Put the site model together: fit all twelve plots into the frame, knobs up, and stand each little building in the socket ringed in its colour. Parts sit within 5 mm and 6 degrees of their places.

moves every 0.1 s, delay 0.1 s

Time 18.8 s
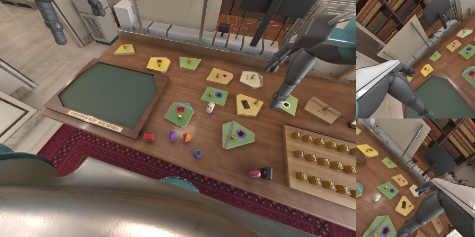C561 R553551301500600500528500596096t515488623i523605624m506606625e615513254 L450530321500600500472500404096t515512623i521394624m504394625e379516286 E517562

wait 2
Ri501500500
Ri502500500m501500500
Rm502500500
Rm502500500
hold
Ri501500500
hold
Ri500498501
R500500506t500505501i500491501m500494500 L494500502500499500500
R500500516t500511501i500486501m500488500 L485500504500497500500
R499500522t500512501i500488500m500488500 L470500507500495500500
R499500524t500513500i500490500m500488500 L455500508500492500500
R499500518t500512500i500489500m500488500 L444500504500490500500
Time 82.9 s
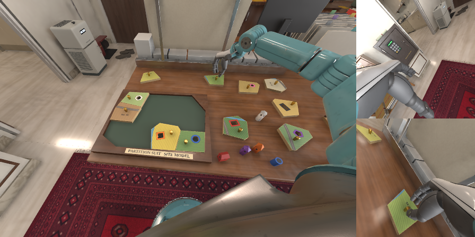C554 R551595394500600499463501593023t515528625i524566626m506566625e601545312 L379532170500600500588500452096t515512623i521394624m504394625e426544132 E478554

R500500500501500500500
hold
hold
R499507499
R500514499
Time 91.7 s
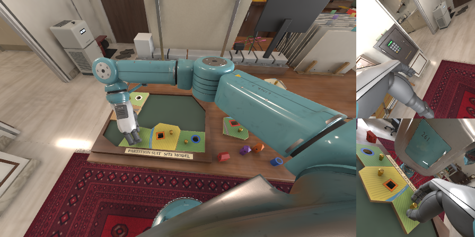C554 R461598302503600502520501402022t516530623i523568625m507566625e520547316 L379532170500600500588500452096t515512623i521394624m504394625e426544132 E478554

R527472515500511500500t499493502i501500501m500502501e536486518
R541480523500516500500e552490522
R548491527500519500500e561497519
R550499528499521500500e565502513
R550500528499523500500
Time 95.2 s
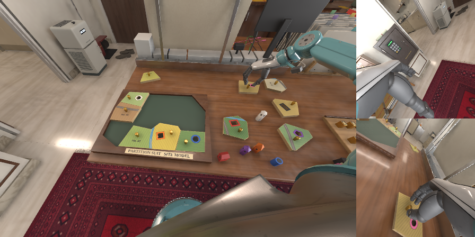C554 R590598376500600500416500554022t515528624i524565626m507566625e617541296 L379532170500600500588500452096t515512623i521394624m504394625e426544132 E478554

R500511500
hold
hold
Rt500503500i500497500m500498500
Rt500505500i500494500m500496500
Rt500505500m500496500
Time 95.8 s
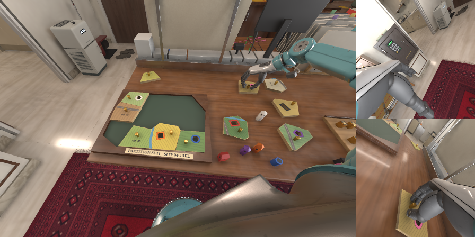C554 R590602377500600500416500554021t515529624i524565626m507565625e617542297 L379532170500600500588500452096t515512623i521394624m504394625e426544132 E478554

Rt500504500i500494499m500495500
Rt500504500i500494499m500495500
Rt500502500i500495500m500495500
Rt500499500i499496500m500495500
Ri499501500m500495500
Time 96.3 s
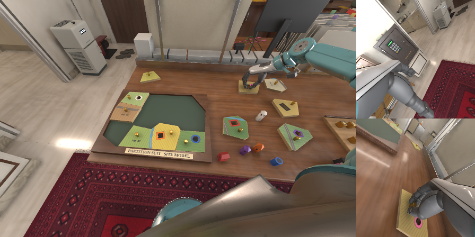C554 R590602377501600500416501554008t515534625i525556625m507558625e617542297 L379532170500600500588500452096t515512623i521394624m504394625e426544132 E478554

Rt500503499i499499499m500500499
Rt501509498i499497499m500499499
Rt501512497i499494499m499498498
Rt501510497m499497498
R499499500i499494498m500496498
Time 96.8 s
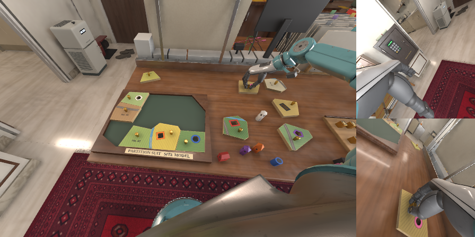C554 R590602377501600500416501554005t515535624i524555626m506556625e617542297 L379532170500600500588500452096t515512623i521394624m504394625e426544132 E478554

R499491500
R499480500500498500500t500510497m500497499
R495469496500492500500
R489465492500484500500m499496499
R479471486500476500500t501512496i499494497m500495498
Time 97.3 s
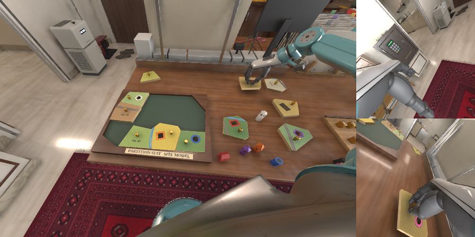C554 R588593375501600500412501547005t515536624i524555626m506556625e617540297 L379532170500600500588500452096t515512623i521394624m504394625e426544132 E478554

R472482481500471500500
R469492479500468500500t502512496
R469497479499466501500i498494498
R471499480499465500500
R472500481499465500500
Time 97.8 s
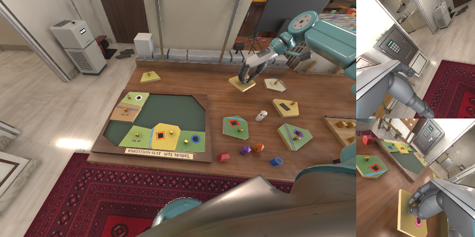C554 R574586365500600501400500492004t515536624i524555625m507555625e613540301 L379532170500600500588500452096t515512623i521394624m504394625e426544132 E478554

R472500481500465500500e483500518
R473500481500465500500e482500518
R474499482499464500500e480500517
R475500483499464500500e479501517
R475500483500465500500e480501515
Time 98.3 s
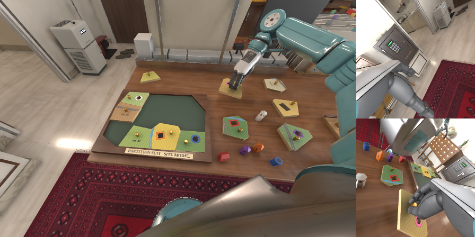C554 R560586355500600501426500432004t515536624i524555625m507555625e604540310 L379532170500600500588500452096t515512623i521394624m504394625e426544132 E478554

R475500482500465500500e480501514
R475500482499464500500e478501514
R475500483499464500500e477497514
R475500483500464500500e478490513
R475499482500465500500e479484511
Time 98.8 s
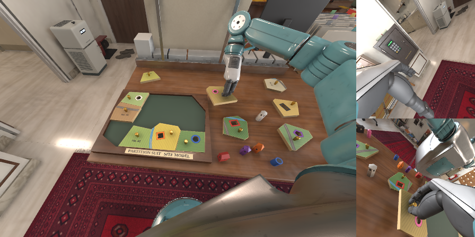C554 R547586346500600500484500401004t515536624i524555625m507555625e593540317 L379532170500600500588500452096t515512623i521394624m504394625e426544132 E478554

R474500482500465500500e476481511
R473500482500465500500e475478509
R473499481500466500500e471476509
R472499480500466500500e470475507
R471501479500467500500e468479506
